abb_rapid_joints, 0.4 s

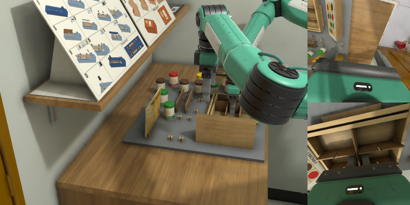R joints 105 45 -125 119 -92 64 71, 489 -213 31, 0 0 -100, 0 -100 0, 18. L joints 107 39 -89 105 -74 98 -112, 543 154 279, 0 0 -100, 0 100 0, 110. Torso joints 640. Base. Camera 425 1140 723, 25 -86 -44, -96 -27 -2
T_ROB_R: MoveAbsJ [105.0,44.9,-124.8,118.8,-92.4,63.7,71.3], vmax, fine, tool0;
T_ROB_R: g_MoveTo 18.4;
T_ROB_L: MoveAbsJ [106.6,38.7,-88.5,105.1,-74.5,98.1,-112.4], vmax, fine, tool0;
T_ROB_L: g_MoveTo 110.0;
Set_torso [639.8];
Set_base [0.0,0.0,0.0];

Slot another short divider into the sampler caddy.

T_ROB_R: MoveAbsJ [108.0,46.0,-122.9,119.8,-88.9,66.6,67.3], vmax, fine, tool0;
T_ROB_L: MoveAbsJ [106.6,38.7,-88.5,105.2,-74.5,98.1,-112.3], vmax, fine, tool0;
Set_base [0.2,-0.1,0.0];
